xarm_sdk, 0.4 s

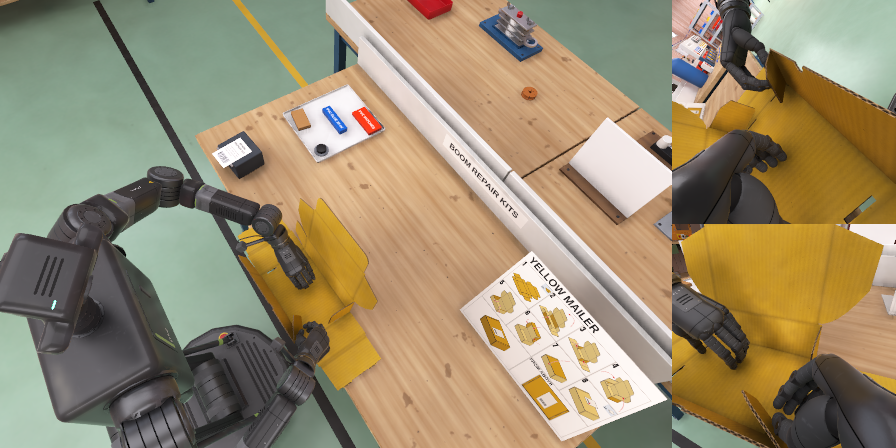R 334 -102 849, -5 59 -81, 100 10 0, 4, tips 14 39 122, 21 57 124, 4 59 125, -12 61 122, -28 63 109. L 401 73 817, 17 -2 -99, 5 100 -1, 78, tips 15 0 125, 21 -93 125, 4 -93 125, -12 -94 122, -28 -95 107. Base. Camera 243 -389 2060, 26 39 -89, 85 -53 1
right.set_servo_cartesian([334.0, -102.4, 848.6, 179.7, -36.2, 95.9])
right.set_gripper_position(32)
right.move_thumb(14.5, 39.4, 121.9)
right.move_index(20.7, 57.0, 124.1)
right.move_middle(4.0, 58.9, 124.6)
right.move_ring(-12.0, 60.8, 122.0)
right.move_little(-27.8, 63.2, 109.2)
left.set_servo_cartesian([401.5, 73.4, 817.3, -179.2, 9.8, 177.4])
left.set_gripper_position(689)
left.move_thumb(14.6, -0.1, 124.7)
left.move_index(21.0, -92.6, 125.4)
left.move_middle(4.1, -93.2, 125.0)
left.move_ring(-12.4, -93.8, 121.7)
left.move_little(-27.8, -94.8, 107.1)
base.move(0.0, 0.0, 0.0)

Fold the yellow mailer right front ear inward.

right.set_servo_cartesian([328.1, -90.5, 846.6, 179.8, -36.2, 95.8])
right.set_gripper_position(164)
right.move_thumb(16.3, 26.8, 126.1)
right.move_index(20.7, 60.6, 125.1)
right.move_middle(4.1, 61.1, 125.1)
right.move_ring(-12.1, 60.7, 122.1)
right.move_little(-27.8, 63.1, 109.2)
left.set_servo_cartesian([395.4, 72.9, 797.1, -179.0, 8.9, 176.9])
left.set_gripper_position(556)
left.move_thumb(18.7, -10.8, 125.7)
left.move_index(24.0, -99.2, 124.6)
left.move_middle(3.7, -93.0, 125.2)
left.move_ring(-12.4, -93.7, 121.7)
left.move_little(-27.8, -94.4, 107.4)
